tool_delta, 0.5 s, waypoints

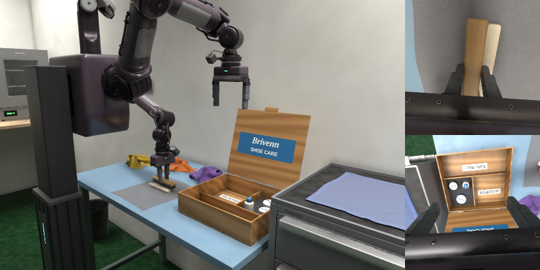R 91 101 956, 0 100 0, -72 0 69, 110. L -182 480 1262, 0 100 0, -69 0 -72, 27. Base. Camera 523, 0 21 98, 100 0 0

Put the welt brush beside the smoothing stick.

R500500500 L499500512500500500494 B500499500
